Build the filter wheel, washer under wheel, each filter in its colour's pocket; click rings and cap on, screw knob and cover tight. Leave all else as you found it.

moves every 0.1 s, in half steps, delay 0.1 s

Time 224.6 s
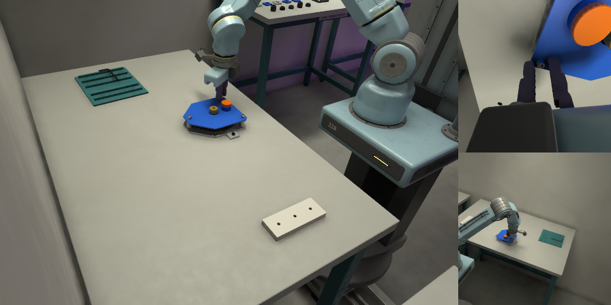C539 R502626474499600500460500409017e553520506

hold
hold
hold
hold
hold
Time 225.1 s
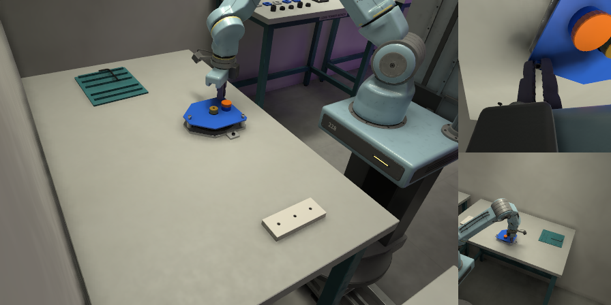C539 R502627474499600500464500407008e552521507

R502500499500514500500
R503500498500548500500
R503500498500580500500
R503500498499598498500
R504500495500606500500
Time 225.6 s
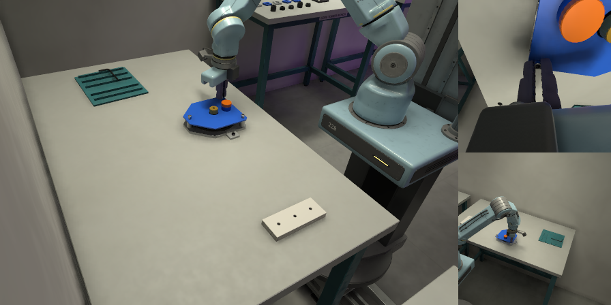C539 R502627473499600500436499423008e553519503

R502500496502610499500
R502500496502614499500
R501502495502616499500e497490463
R501502495502618499500
R500502496502620499500
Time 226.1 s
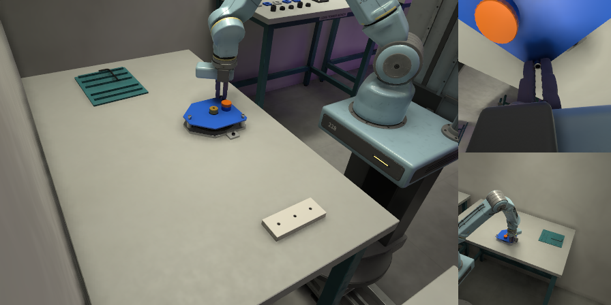C539 R502627472499600501401499516008e552515493

R500502496501618497500
R498502497501620497500
R498502497502618499500
R497502499502618499500
R497502499500620500500
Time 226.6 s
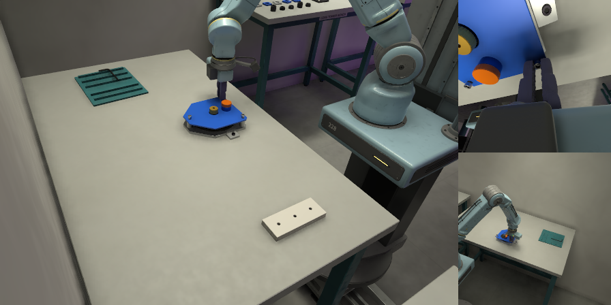C539 R502627472500600500461500592008e552512482

R497502499500618500500
R498502501501616497500
R498502501501618497500e495502464
R499502503502620499500
R499502503500618500500
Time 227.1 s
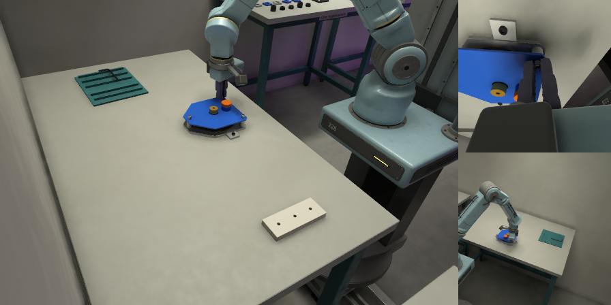C539 R500627472500600500574500567008e551512471

R499502503500618500500
R500502504499618498500
R502502503499618498500
R502502503502616499500e497508458
R504502502502618499500
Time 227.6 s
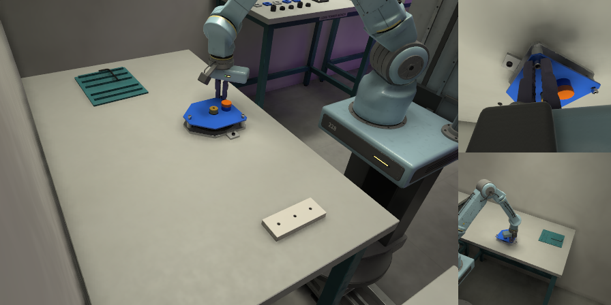C539 R500627473500600499593500464008e550513459

R504502502500620500500
R505502501500618500500
R505502501502618499500
R504502500502616499500
R504502500500604500500e498520453
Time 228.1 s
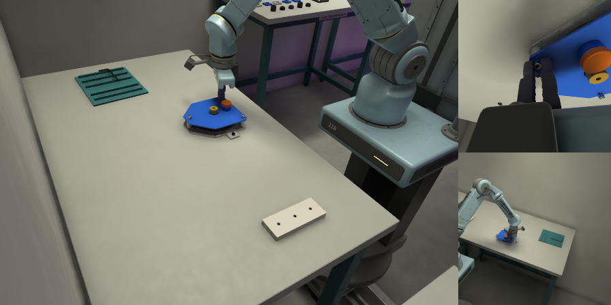C539 R501627474499600499507499400008e550517445

R504500500500590500500
R502500499502552499500
hold
hold
hold
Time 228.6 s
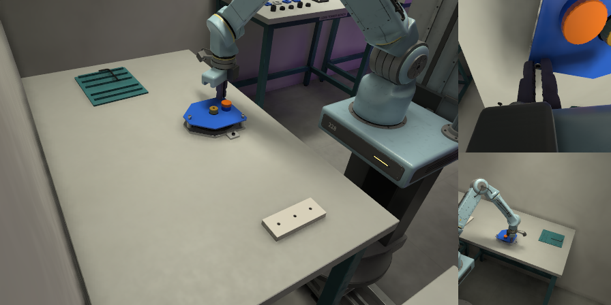C539 R502627473499600500446500416008e549521436

R500500500500500500510
R500500500500500500509
hold
hold
R500500500500480500500
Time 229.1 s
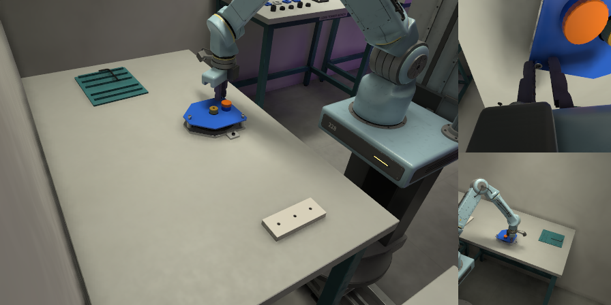C539 R502627474499600500446500416017e550521436

R500500504500444500500
R497498506498412501500
R494498506498392501500e503474561
R492498502500386500500e503478561
R492498498500384500500
